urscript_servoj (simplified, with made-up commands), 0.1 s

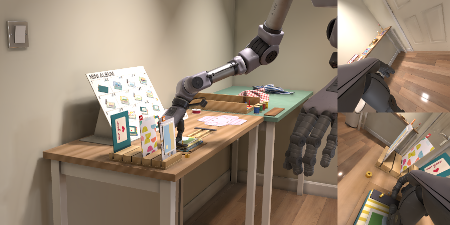R joints -13 32 84 51 -42 -36, 362 -452 21, -4 -5 -100, 93 37 -6, 5, tips 15 31 108, 22 58 109, 5 45 65, -12 42 57, -28 39 52. L joints 22 23 85 23 -71 -2, 593 425 239, 0 0 -100, -100 0 0, 96, tips 15 12 123, 26 -105 124, 5 -106 125, -16 -106 122, -40 -102 103. Torso joints 770. Base. Camera 1124 891 439, -47 -86 -19, -88 48 1
right: servoj([-0.2271, 0.5545, 1.4713, 0.8928, -0.7326, -0.6277])
right: rq_move(242)
right: set_thumb([0.015, 0.031, 0.108])
right: set_index([0.022, 0.058, 0.109])
right: set_middle([0.005, 0.045, 0.065])
right: set_ring([-0.012, 0.042, 0.057])
right: set_little([-0.028, 0.039, 0.052])
left: servoj([0.3858, 0.3951, 1.4846, 0.4053, -1.2314, -0.0352])
left: rq_move(0)
left: set_thumb([0.015, 0.012, 0.123])
left: set_index([0.026, -0.105, 0.124])
left: set_middle([0.005, -0.106, 0.125])
left: set_ring([-0.016, -0.106, 0.122])
left: set_little([-0.040, -0.102, 0.103])
set_torso([0.770])
set_base([0.000, 0.000, 0.0000])

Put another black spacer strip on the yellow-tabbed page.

right: servoj([-0.2276, 0.5543, 1.4699, 0.8927, -0.7310, -0.6293])
right: rq_move(239)
right: set_thumb([0.015, 0.030, 0.109])
right: set_index([0.022, 0.059, 0.109])
right: set_ring([-0.011, 0.041, 0.058])
right: set_little([-0.027, 0.039, 0.053])
set_base([0.000, 0.000, 0.0001])
